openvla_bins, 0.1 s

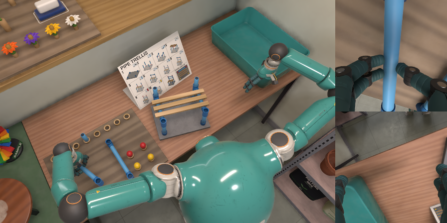R 458 -132 1194, 2 48 88, -96 25 -11, 126, tips 0 -75 146, 12 74 147, -12 74 147. L -419 274 1182, 2 48 88, 59 -71 38, 14, tips 0 15 143, 12 -16 145, -12 -16 145. Base. Camera 2093, -3 -48 -88

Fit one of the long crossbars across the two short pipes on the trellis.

128 128 128 128 128 128 255 128 128 128 128 128 128 128 128 128 143 117 127 129 126 123 0 128 128 128 128 128 128 128 128 128 128 128 128
